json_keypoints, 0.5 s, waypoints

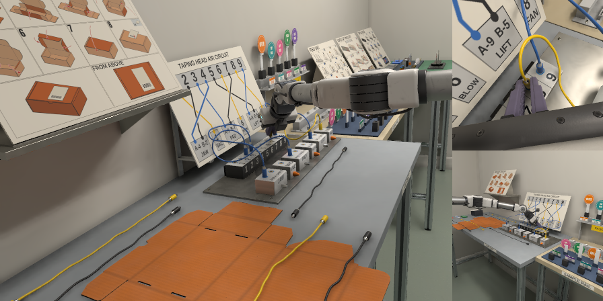R 992 -297 73, 51 -52 -69, -71 -71 1, 11. Base. Camera 405 953 458, 50 -81 -30, -86 -50 -9
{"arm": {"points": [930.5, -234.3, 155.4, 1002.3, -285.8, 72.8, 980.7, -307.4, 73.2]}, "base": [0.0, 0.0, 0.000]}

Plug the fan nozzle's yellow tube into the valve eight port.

{"arm": {"points": [932.2, -234.6, 142.9, 998.6, -288.7, 58.2, 984.4, -302.8, 58.4]}, "base": [-0.3, -0.5, 0.000]}
